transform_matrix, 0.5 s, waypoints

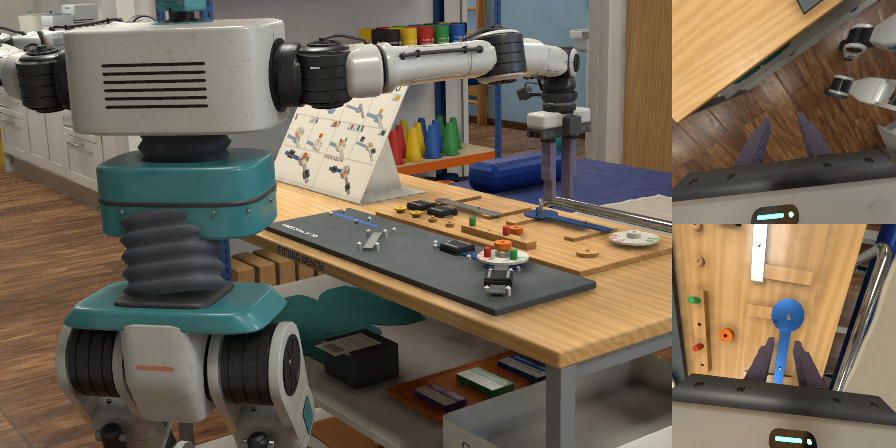R 503 -597 73, 0 0 -100, 72 -70 0, 36. L 455 237 162, 0 0 -100, -93 -36 0, 50. Base. Camera -1529 -617 522, 94 22 -24, 22 -98 -4
right matrix: 0.698 0.716 -0.001 0.503 0.716 -0.698 -0.001 -0.597 -0.001 0.000 -1.000 0.073; gripper: 0.036
left matrix: 0.360 -0.933 -0.001 0.455 -0.933 -0.360 0.000 0.237 -0.001 0.001 -1.000 0.162; gripper: 0.050
base: 0.000 0.000 0.000

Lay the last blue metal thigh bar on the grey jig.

right matrix: 0.699 0.716 -0.001 0.504 0.716 -0.699 -0.001 -0.597 -0.001 0.000 -1.000 0.032
left matrix: 0.358 -0.934 -0.002 0.455 -0.934 -0.358 0.001 0.237 -0.001 0.001 -1.000 0.162
